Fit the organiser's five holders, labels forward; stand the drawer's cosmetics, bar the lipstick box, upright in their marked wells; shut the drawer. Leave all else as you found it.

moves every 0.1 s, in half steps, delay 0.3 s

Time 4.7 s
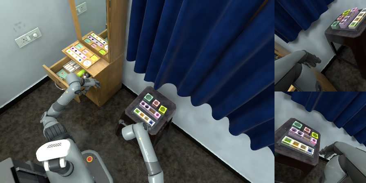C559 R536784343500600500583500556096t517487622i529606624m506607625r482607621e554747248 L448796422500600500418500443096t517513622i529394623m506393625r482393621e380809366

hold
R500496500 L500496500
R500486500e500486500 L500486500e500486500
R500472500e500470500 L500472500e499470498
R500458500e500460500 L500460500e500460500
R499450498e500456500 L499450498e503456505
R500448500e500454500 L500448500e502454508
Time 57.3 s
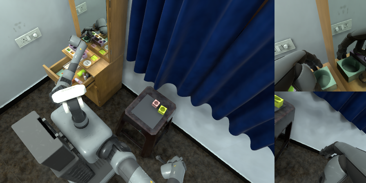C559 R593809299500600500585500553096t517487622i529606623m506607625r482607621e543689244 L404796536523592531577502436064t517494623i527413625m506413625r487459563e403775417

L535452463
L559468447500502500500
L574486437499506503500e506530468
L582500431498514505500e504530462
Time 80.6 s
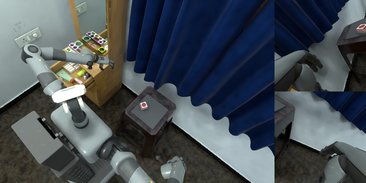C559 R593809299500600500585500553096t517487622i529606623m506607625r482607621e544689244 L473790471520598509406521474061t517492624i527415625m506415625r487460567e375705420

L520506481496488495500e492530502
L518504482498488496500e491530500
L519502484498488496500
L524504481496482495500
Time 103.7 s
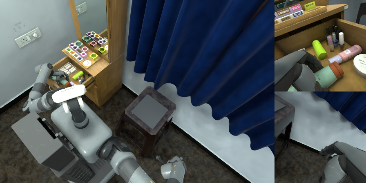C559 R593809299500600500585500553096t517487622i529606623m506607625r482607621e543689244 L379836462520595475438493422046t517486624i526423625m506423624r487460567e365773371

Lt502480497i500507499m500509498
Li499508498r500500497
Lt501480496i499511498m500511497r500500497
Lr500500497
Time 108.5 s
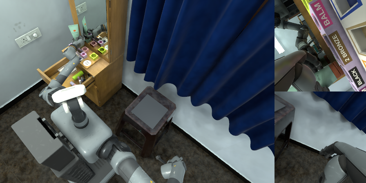C559 R593809299500600500585500553096t517487622i529606623m506607625r482607621e543689244 L405781535457514589410496457042t517484624i526425625m506425625r486457556e382779397

L500510500
L500514500
L499516498
L499516498
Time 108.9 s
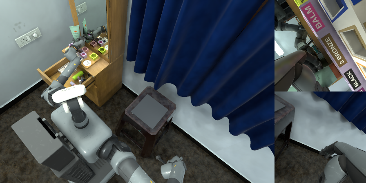C559 R593809299500600500585500553096t517487622i529606623m506607625r482607621e543689244 L405783535457513589410494458042t516484624i526426625m506425625r486457556e384780397

L500518500
L500516500
L500514500
L500508500
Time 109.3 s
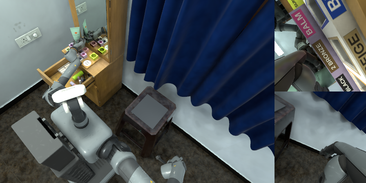C559 R593809299500600500585500553096t517487622i529606623m506607625r482607621e543689244 L405786535457513589410494458042t516484624i526426625m506425625r486457556e385781396

hold
hold
Lt501490499i500505500m500505499
Lt501500500i500501500m500501500
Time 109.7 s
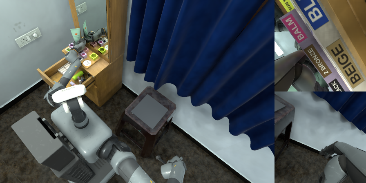C559 R593809299500600500585500553096t517487622i529606623m506607625r482607621e543689244 L405789535457513589410495458042t516484624i526426625m506425625r486457556e387782396

Lt500501500i500499500m500499500
Lt500501500i500498500m500498500
Lt499501500i500497500m500497500
Lt499502500i500497500m500497500
Lt500505500i501494500m500494500r500501504
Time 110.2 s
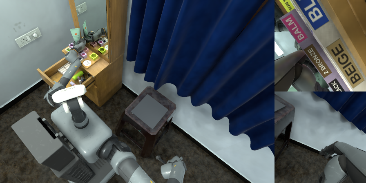C559 R593809299500600500585500553096t517487622i529606623m506607625r482607621e543689244 L405789535457513589410494458046t516486624i526424625m506423625r486457556e387782396

Lt501504500r500501505
Lt501502500i500496500m500495500r500501505
Lr500501505
L505500493i500499500m500495500r500501505
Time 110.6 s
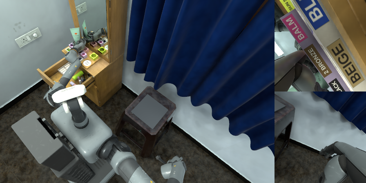C559 R593809299500600500585500553096t517487622i529606623m506607625r482607621e543689244 L405789535457513589410494457053t516489624i527420625m506420625r487458558e387782396

L512498479r500501504
L515494468r500501503
L516492461m500499500
L514492460496498497500m500501500r500500501
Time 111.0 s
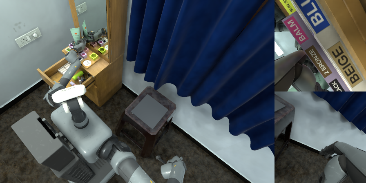C559 R593809299500600500585500553096t517487622i529606623m506607625r482607621e544689244 L406789533457513589410494458058t516490624i527417625m506416625r487459565e387783394

L509490464491494491500m500502500
L505488469487494486500
L502490468487494486500
L501492475491496491500
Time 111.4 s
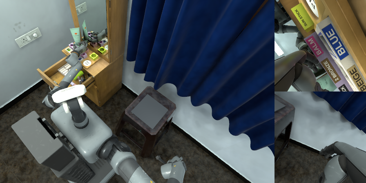C559 R593809299500600500585500553096t517487622i529606623m506607625r482607621e543689244 L409787525456517588410496456058t516490624i527417625m506415625r487460567e385785388

hold
L499500498
hold
hold
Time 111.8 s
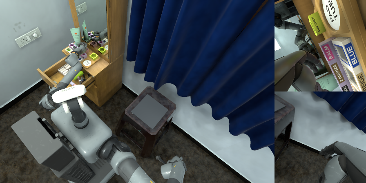C559 R593809299500600500585500553096t517487622i529606623m506607625r482607621e544689244 L410786519455526585411499454057t516490624i527417625m506416625r487460567e382783386

Li500499500m500501500
Lt500505500i500493501m500512496
Lt500513500i501485501m500530481
Lt501520499i502482499m500536463
Lt501518498i502485498m500527459
hold
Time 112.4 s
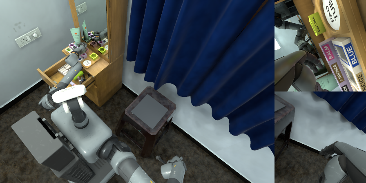C559 R593809299500600500585500553096t517487622i529606623m506607625r482607621e543689244 L409786519455526585411499453058t516492624i527413626m506423623r487460567e382783385

hold
Lm500501494
Lm500500496
L492494493496498497500t500496501i499510501
